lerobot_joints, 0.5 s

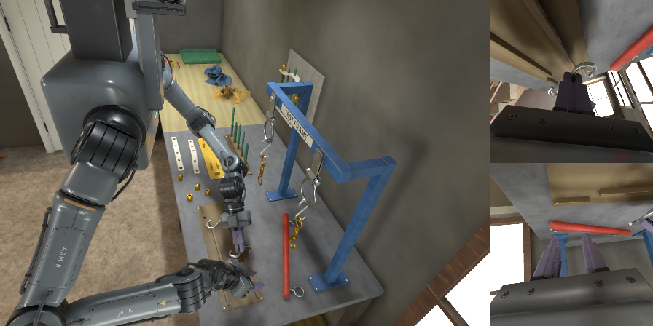R joints -32 41 3 124 -30 -30 42, 391 -279 102, 65 30 -70, -41 91 0, 36. L joints 31 19 -70 97 -38 -32 11, 360 -141 70, 14 -68 -72, 91 -19 36, 4. Torso joints 503. Base. Camera 238 -751 941, 13 77 -63, 99 -9 9
{"right_j1.pos": -31.9, "right_j2.pos": 41.3, "right_j3.pos": 3.1, "right_j4.pos": 124.3, "right_j5.pos": -30.1, "right_j6.pos": -29.9, "right_j7.pos": 42.3, "right_grip.pos": 38, "left_j1.pos": 30.6, "left_j2.pos": 18.7, "left_j3.pos": -69.8, "left_j4.pos": 97.4, "left_j5.pos": -38.3, "left_j6.pos": -31.9, "left_j7.pos": 10.6, "left_grip.pos": 4, "t1.pos": 503.1, "forward.pos": 0.0, "left.pos": 0.0, "turn_left.pos": 0.0}

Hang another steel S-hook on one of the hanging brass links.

{"right_j1.pos": -31.9, "right_j2.pos": 41.3, "right_j3.pos": 3.1, "right_j4.pos": 124.3, "right_j5.pos": -30.1, "right_j6.pos": -29.9, "right_j7.pos": 42.3, "right_grip.pos": 38, "left_j1.pos": 22.8, "left_j2.pos": 19.8, "left_j3.pos": -64.4, "left_j4.pos": 98.4, "left_j5.pos": -23.9, "left_j6.pos": -26.4, "left_j7.pos": 13.2, "left_grip.pos": 0, "t1.pos": 503.2, "forward.pos": 0.0, "left.pos": 0.0, "turn_left.pos": 0.0}
